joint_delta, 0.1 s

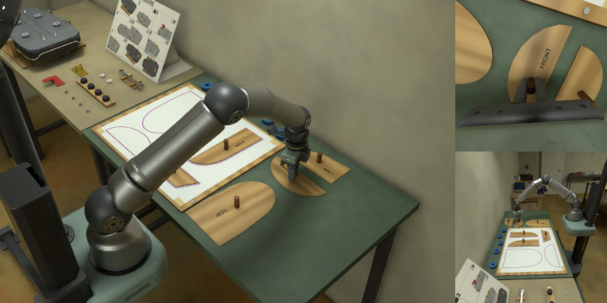R joints 20 50 21 85 -21 49 -102, 635 -64 24, 0 0 -100, 94 34 0, 15. Torso joints 509. Base. Camera -247 -821 1119, 48 59 -65, 76 -65 -3

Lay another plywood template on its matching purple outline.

R502491503501503508498485 B500500500
